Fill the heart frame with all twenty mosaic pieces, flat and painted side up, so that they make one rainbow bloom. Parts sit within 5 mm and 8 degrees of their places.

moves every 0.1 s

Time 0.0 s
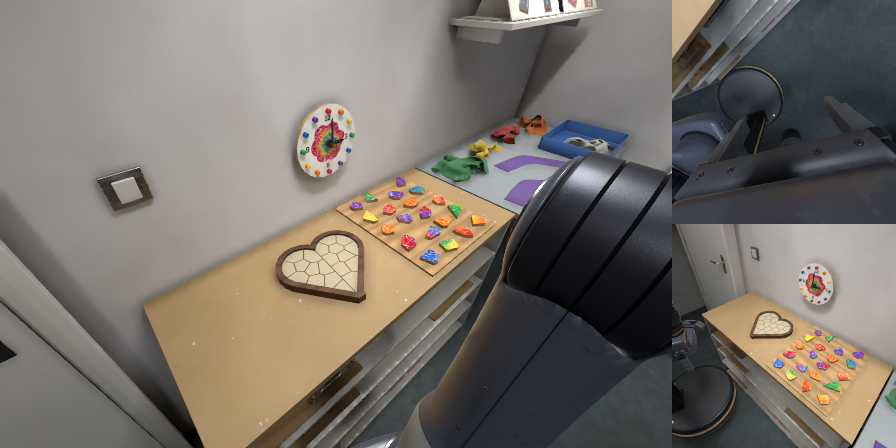C540 R605615337501600501594499535110e544532283

hold
B500498501
B502492504
B504483508
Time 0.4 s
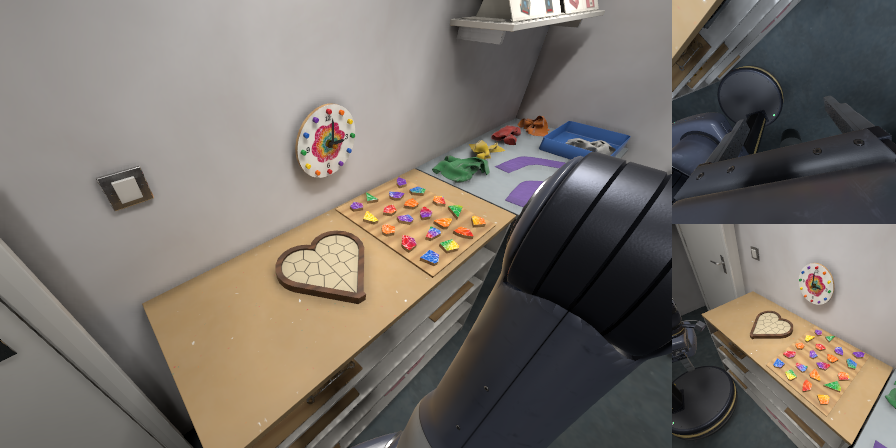C540 R605615337501600501594499535110e544532283

B506474511
B507466515
B508459518
B510452522
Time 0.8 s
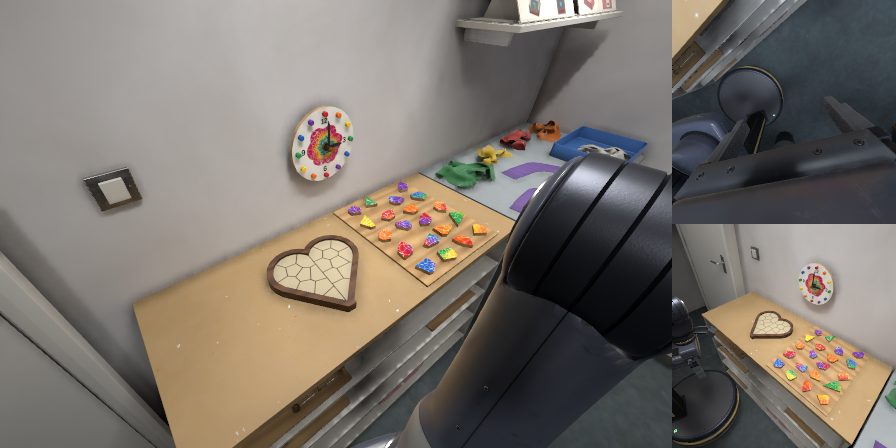C540 R605615337501600501594499535110e542532282

B512447524
B514442526
B514439528
B514436529
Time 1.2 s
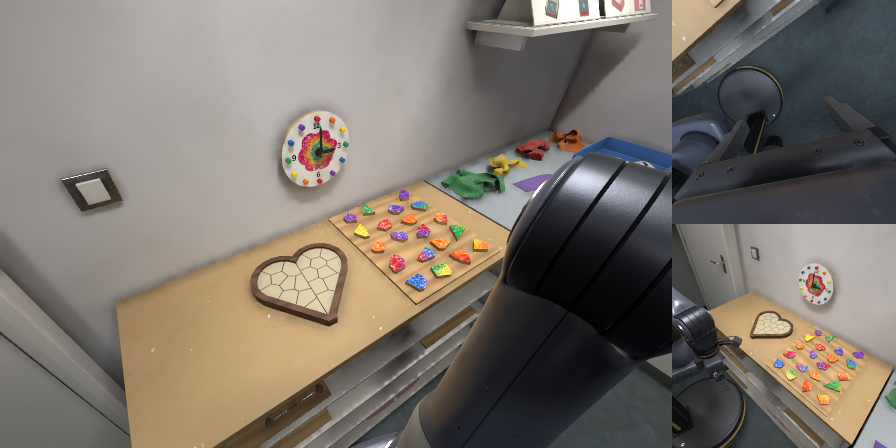C540 R605615337501600501594499535110e541532281

B515433530
B516433530
B516432531
B515433531
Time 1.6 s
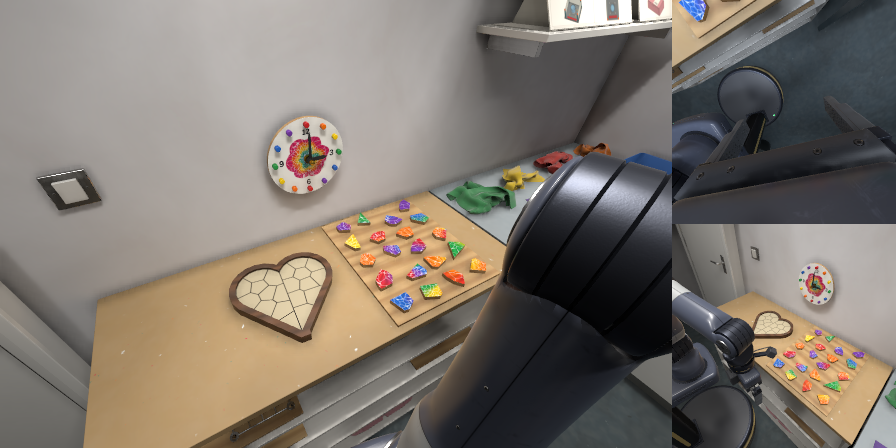C540 R605615337501600501594499535110e544532283

R500500500 B514436529
B514441527
B513446525
B511450522
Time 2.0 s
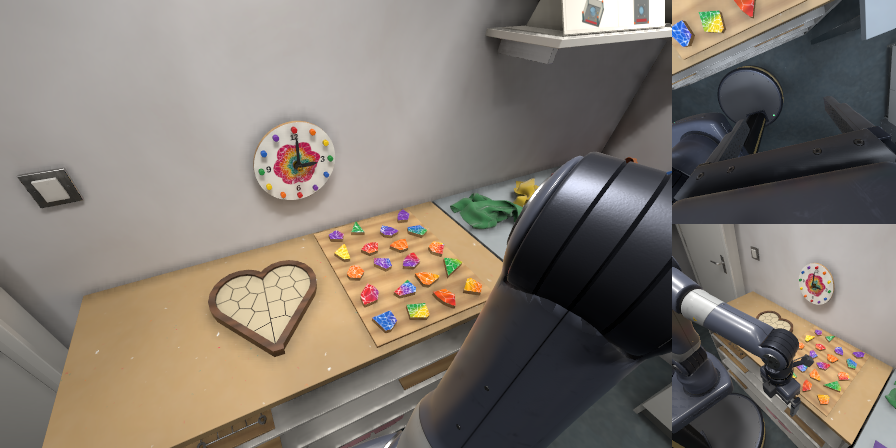C540 R605616337500600500594500535110e544533283

B509455520
B508464516
B506472513
B504479510
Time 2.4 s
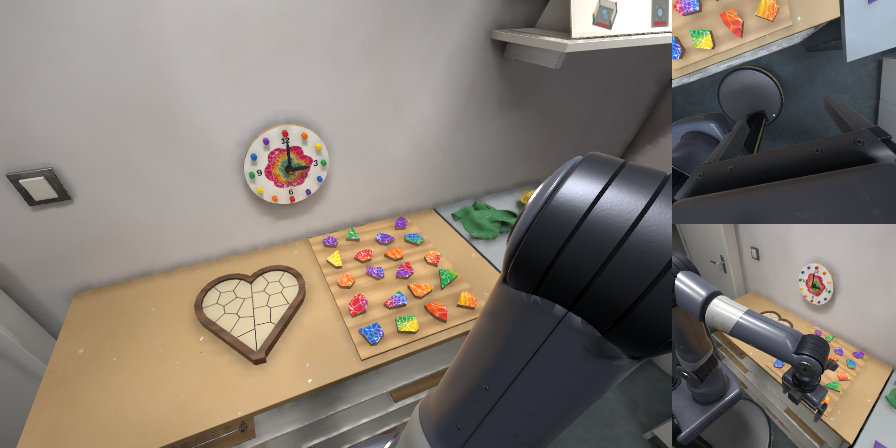C540 R605615337500600500594499535110e543532282

B502487506
hold
hold
B500500500
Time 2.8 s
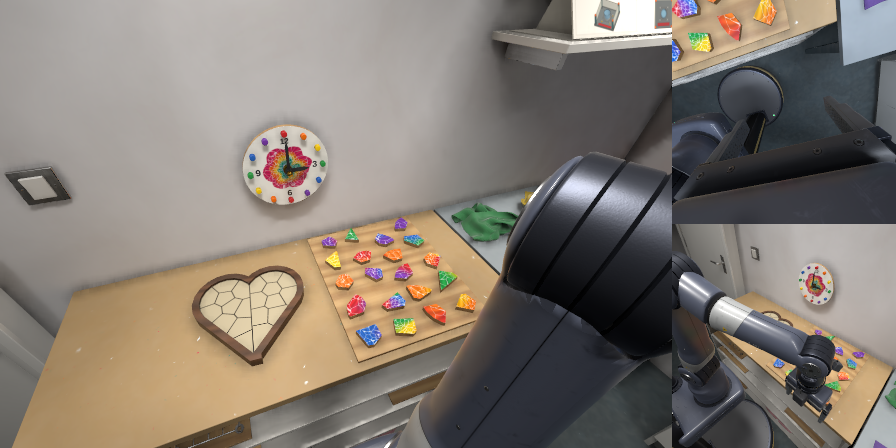C540 R605615337500600501594499535110e544532283

R497500503500502500500
R494500508500504500473
R486500517500508500500
R479500526500512500500
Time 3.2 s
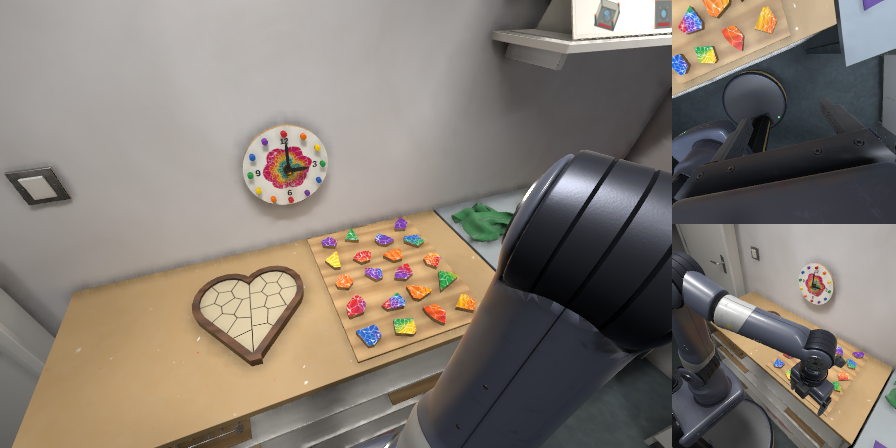C540 R602615341500600501596499528098e544533284

R472500535500517500500
R468501541500520500500
R465506545500521500500
R464512545500522500500
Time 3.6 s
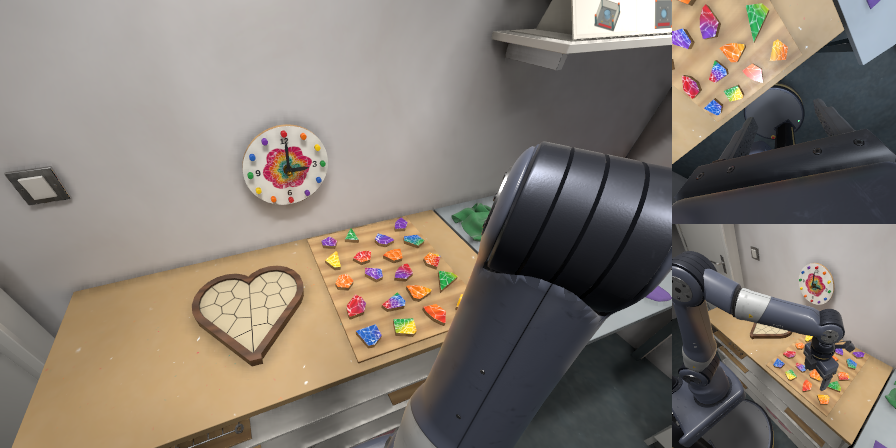C540 R588616358501600500600499500083e543534291

R463521545500522500500
R464529545500522500500
R464538545500523501500
R464543545501523501500
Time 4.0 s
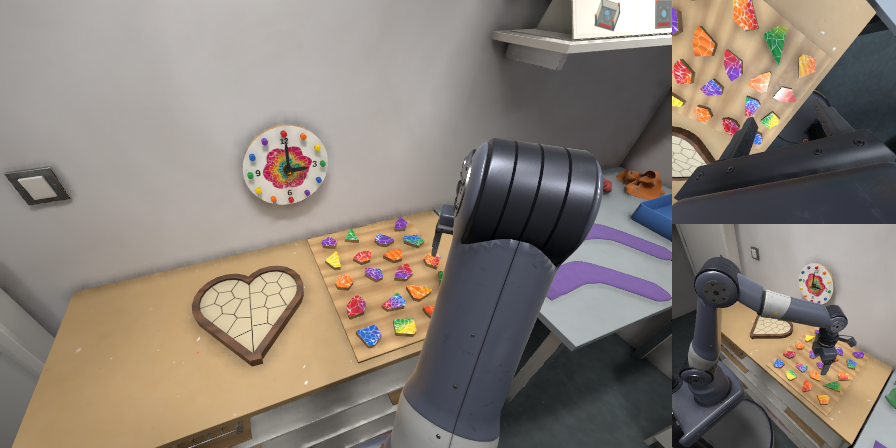C540 R570631380500600499593500463083e543539306

R465546543501522500500
R467547541501521500500
R472544536501518500500
R476541531501516500500
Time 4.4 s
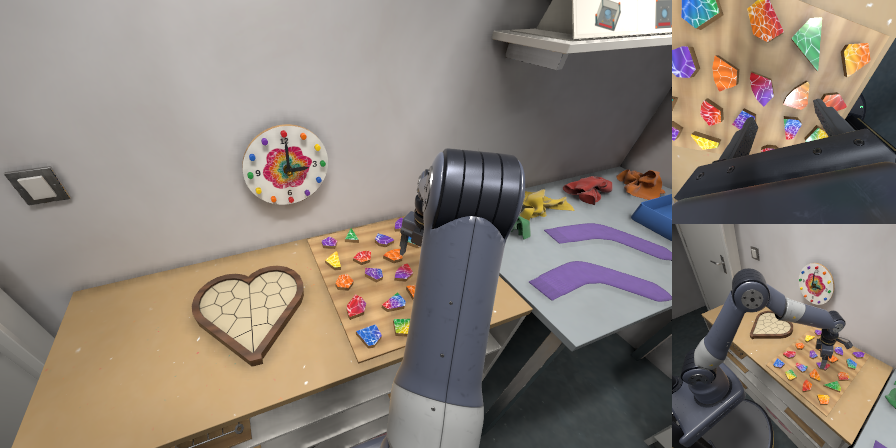C540 R556651397500600499578499437083e541549324

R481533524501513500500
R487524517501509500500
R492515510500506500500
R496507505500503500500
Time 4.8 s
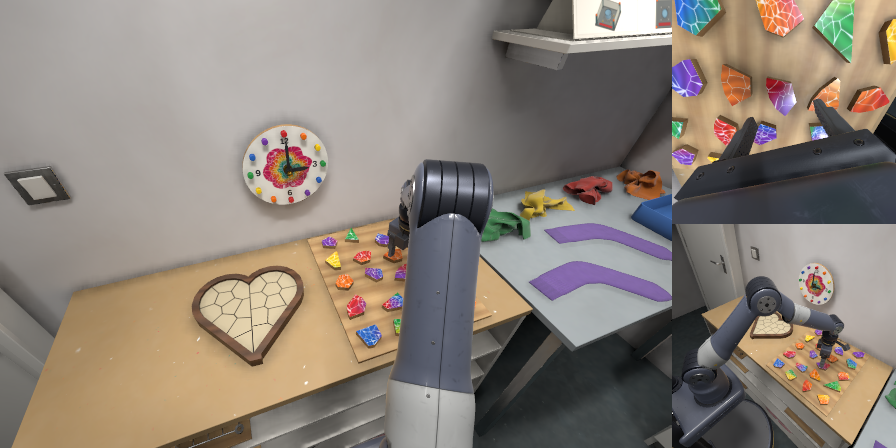C540 R551660404500600499569499428083e539557333

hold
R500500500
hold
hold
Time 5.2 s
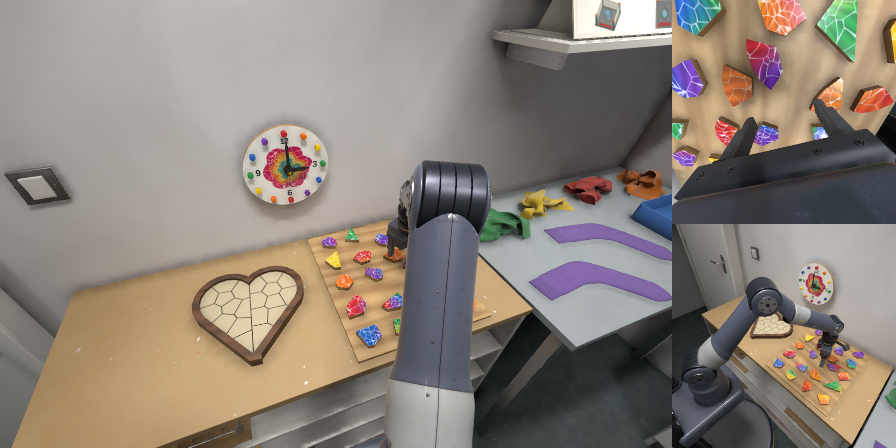C540 R550661404500600499569499428083e539558334

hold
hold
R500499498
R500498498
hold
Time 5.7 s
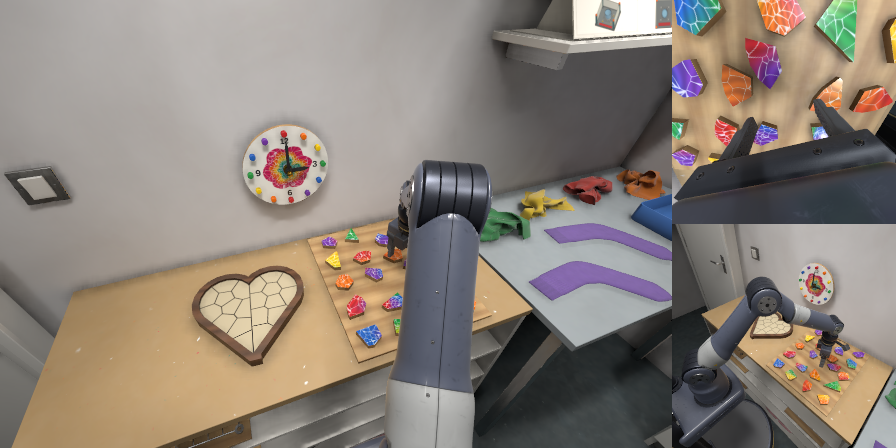C540 R550660404500600500569499428083e539558334

hold
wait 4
R503500502
R506500505501501500475
R510500511501502500500
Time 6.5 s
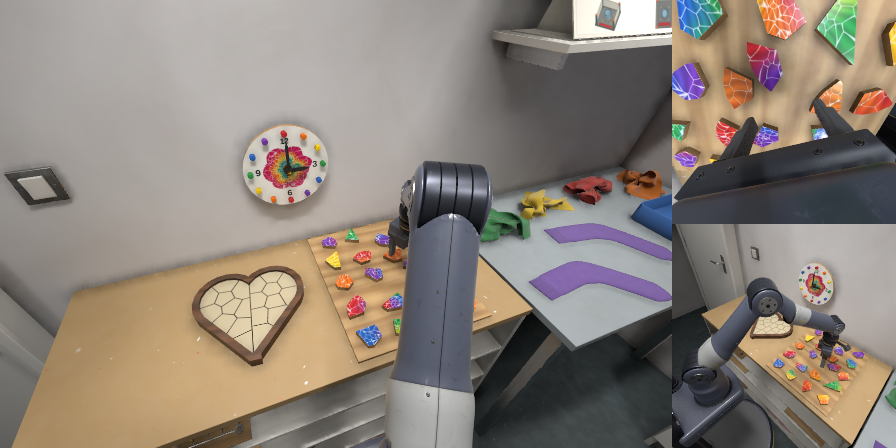C540 R552660405500600500569500427079e539558334

R514500516500503500500
R517503519500503500500
R517506519500503500500
R514509516
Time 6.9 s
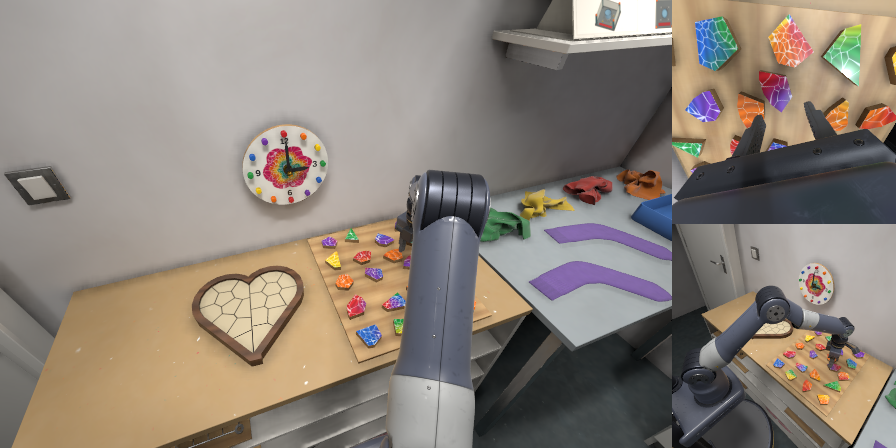C540 R558662413500600500565500424058e543566340

R511509512500502500500
R507506508
R504504504
hold
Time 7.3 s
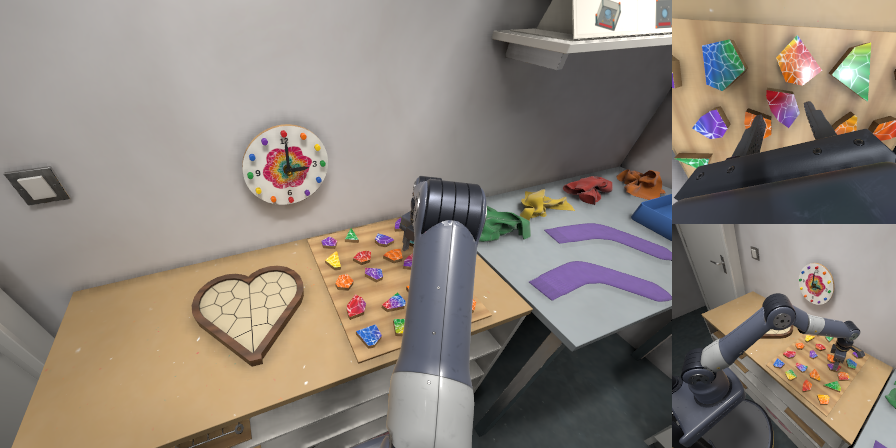C540 R562665418500600500564500423058e545571343

hold
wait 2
R500500499
R500501499
R500504499
